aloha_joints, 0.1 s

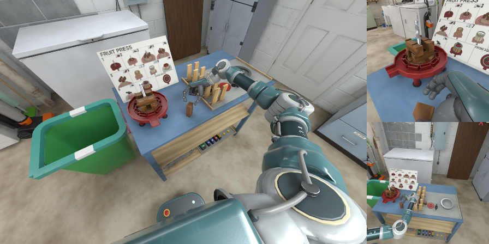R joints 61 53 -63 68 124 -73 -28, 557 -214 112, -43 46 -77, 73 69 0, 44, tips 15 17 124, 24 77 125, 6 76 125, -10 40 66, -21 39 60. Torso joints 713. Base. Head -18 55. Camera 121 -28 593, 54 -18 -82, -32 -95 0
[1.060, 0.926, -1.106, 1.191, 2.170, -1.276, -0.492, 0.46, 0.015, 0.017, 0.124, 0.024, 0.077, 0.125, 0.006, 0.076, 0.125, -0.010, 0.040, 0.066, -0.021, 0.039, 0.060, 0.713, 0.000, 0.000, 0.000, -0.322, 0.962]

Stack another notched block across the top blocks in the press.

[1.012, 0.873, -1.092, 1.092, 2.206, -1.311, -0.569, 0.46, 0.015, 0.017, 0.124, 0.024, 0.077, 0.125, 0.006, 0.076, 0.125, -0.010, 0.040, 0.066, -0.021, 0.039, 0.059, 0.713, 0.000, 0.000, 0.000, -0.321, 0.961]
